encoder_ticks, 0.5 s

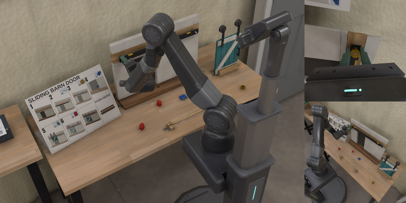R joints -35 47 102 35 -64 59, 634 199 299, 100 7 0, -2 24 97, 27. Torso joints 485. Base. Camera -846 714 1430, 68 -30 -67, -44 -90 -4
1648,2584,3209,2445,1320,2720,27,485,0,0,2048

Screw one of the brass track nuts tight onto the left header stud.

1650,2584,3210,2442,1320,3262,17,485,0,0,2048
